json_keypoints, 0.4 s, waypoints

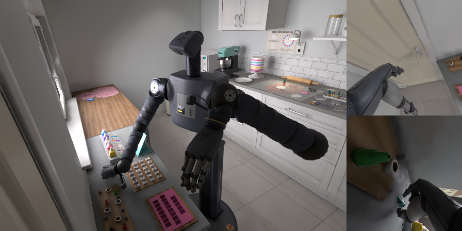R 427 -385 18, -38 -59 -71, 84 -54 0, 20, tips 15 23 124, 15 71 126, 6 44 74, -10 41 66, -21 39 60. L 465 324 474, 0 0 -100, -100 0 0, 96, tips 15 12 123, 21 -106 124, 4 -106 125, -13 -107 122, -28 -104 102. Base. Camera 809 578 860, -64 -63 -44, -67 74 -7
{"right": {"points": [472.9, -314.1, 103.2, 410.5, -374.3, 18.0, 443.7, -395.9, 18.1], "thumb": [15.2, 22.7, 124.1], "index": [15.0, 71.0, 125.6], "middle": [5.8, 43.6, 74.1], "ring": [-9.8, 40.7, 65.9], "little": [-21.4, 39.0, 59.7]}, "left": {"points": [465.4, 323.9, 594.0, 407.4, 323.9, 474.0, 523.4, 324.0, 474.0], "thumb": [15.1, 12.0, 123.1], "index": [21.1, -105.7, 124.2], "middle": [4.0, -106.2, 125.3], "ring": [-12.5, -106.9, 121.5], "little": [-28.1, -104.4, 102.2]}, "base": [0.0, 0.0, 0.000]}

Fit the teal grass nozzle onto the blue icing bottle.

{"right": {"points": [472.8, -315.0, 99.9, 410.7, -375.3, 14.5, 443.7, -396.7, 14.6], "thumb": [15.4, 22.3, 124.1], "index": [14.7, 70.6, 125.5], "middle": [6.2, 43.5, 73.7], "ring": [-9.8, 40.7, 66.1], "little": [-21.2, 39.0, 59.7]}, "left": {"points": [465.7, 324.0, 593.9, 407.7, 324.0, 473.9, 523.7, 324.0, 473.9]}}
